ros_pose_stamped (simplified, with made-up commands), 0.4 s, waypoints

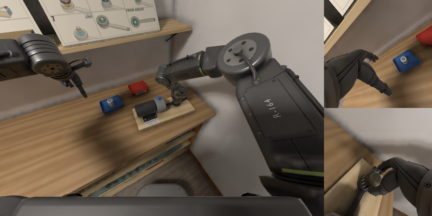R 597 -91 92, 0 0 -100, 41 -91 0, 49, tips 13 10 105, 20 72 106, 5 71 105, -8 34 55, -18 33 50. L 477 335 246, 0 -1 -100, -78 -63 0, 81, tips 13 11 103, 20 -89 104, 5 -90 105, -8 -34 56, -18 -33 50. Base. Head 0 50. Camera 130 2 544, 64 0 -77, 0 -100 0
right_pose: {position: {x: 0.5972, y: -0.0914, z: 0.0923}, orientation: {x: 0.978, y: 0.208, z: 0.000, w: 0.000}}
right_gripper: {position: 0.0488}
right_thumb: {thumb_x: 0.0125, thumb_y: 0.0100, thumb_z: 0.1049}
right_index: {index_x: 0.0197, index_y: 0.0721, index_z: 0.1060}
right_middle: {middle_x: 0.0053, middle_y: 0.0706, middle_z: 0.1050}
right_ring: {ring_x: -0.0082, ring_y: 0.0335, ring_z: 0.0548}
right_little: {little_x: -0.0182, little_y: 0.0327, little_z: 0.0496}
left_pose: {position: {x: 0.4772, y: 0.3354, z: 0.2464}, orientation: {x: 0.902, y: -0.431, z: 0.001, w: 0.003}}
left_gripper: {position: 0.0806}
left_thumb: {thumb_x: 0.0127, thumb_y: 0.0106, thumb_z: 0.1032}
left_index: {index_x: 0.0197, index_y: -0.0890, index_z: 0.1043}
left_middle: {middle_x: 0.0055, middle_y: -0.0895, middle_z: 0.1052}
left_ring: {ring_x: -0.0080, ring_y: -0.0337, ring_z: 0.0558}
left_little: {little_x: -0.0182, little_y: -0.0329, little_z: 0.0500}
base: {forward: 0.0000, left: 0.0000, turn_left: 0.000}
head: {pan: -0.001, tilt: 0.879}

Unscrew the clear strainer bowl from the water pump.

right_pose: {position: {x: 0.5971, y: -0.0917, z: 0.0872}, orientation: {x: 0.978, y: 0.207, z: -0.001, w: 0.000}}
right_gripper: {position: 0.0286}
right_thumb: {thumb_x: 0.0174, thumb_y: 0.0566, thumb_z: 0.0853}
right_index: {index_x: 0.0176, index_y: 0.0486, index_z: 0.1016}
right_middle: {middle_x: 0.0043, middle_y: 0.0464, middle_z: 0.0970}
right_ring: {ring_x: -0.0082, ring_y: 0.0336, ring_z: 0.0520}
right_little: {little_x: -0.0172, little_y: 0.0327, little_z: 0.0480}
left_pose: {position: {x: 0.4775, y: 0.3353, z: 0.2462}, orientation: {x: 0.902, y: -0.431, z: 0.000, w: 0.003}}
left_thumb: {thumb_x: 0.0126, thumb_y: 0.0103, thumb_z: 0.1033}
left_index: {index_x: 0.0192, index_y: -0.0890, index_z: 0.1042}
left_middle: {middle_x: 0.0055, middle_y: -0.0895, middle_z: 0.1053}
left_ring: {ring_x: -0.0082, ring_y: -0.0339, ring_z: 0.0562}
left_little: {little_x: -0.0181, little_y: -0.0330, little_z: 0.0500}
base: {forward: 0.0000, left: 0.0000, turn_left: -0.001}
